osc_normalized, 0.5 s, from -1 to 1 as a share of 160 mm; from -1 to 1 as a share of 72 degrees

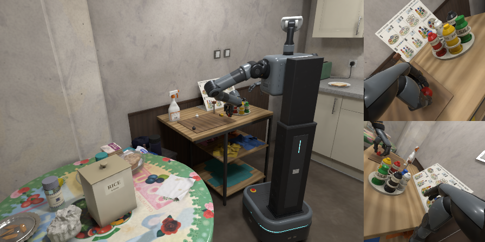R 706 -160 135, 7 28 -96, 26 92 29, 96, tips 17 -13 122, 29 106 123, 6 107 125, -18 107 121. L 413 233 61, 1 1 -100, -100 -5 -1, 20, tips 16 -25 124, 25 -62 125, 6 -62 124, -13 -41 62. Base. Camera -1325 986 762, 91 -18 -37, -21 -98 -5

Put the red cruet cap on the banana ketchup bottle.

[0.000, 0.000, 0.000, 0.000, 0.000, 0.000, -0.99, 0.000, 0.000, 0.000, 0.000, 0.000, 0.000, 0.000, 0.000, 0.000, 0.000, 0.000, 0.000, 0.481, -0.374, 0.366, 0.000, 0.001, -0.058, 0.89, 0.000, 0.000, 0.000, 0.000, 0.000, 0.000, 0.000, 0.000, 0.000, -0.001, -0.007, -0.026, 0.000, 0.000, 0.000]
